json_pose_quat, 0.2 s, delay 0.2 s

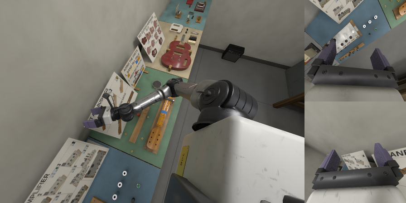R 517 -83 376, 86 51 5, 44 -67 -59, 94. L 293 376 535, 25 -16 -95, -74 -67 -8, 94. Base. Head -69 66. Camera 182 -56 890, 15 -39 -91, -93 -36 0
{"right": {"position": [0.517, -0.083, 0.376], "rotation": [0.403, -0.687, 0.033, -0.604], "gripper": 0.094}, "left": {"position": [0.293, 0.376, 0.535], "rotation": [0.023, 0.901, -0.405, 0.152], "gripper": 0.094}, "base": [0.000, 0.000, 0.000], "head": [-1.199, 1.144]}

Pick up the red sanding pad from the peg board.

{"right": {"position": [0.492, -0.175, 0.279], "rotation": [0.186, -0.801, 0.126, -0.555]}, "left": {"position": [0.293, 0.376, 0.534]}, "head": [-1.197, 1.144]}
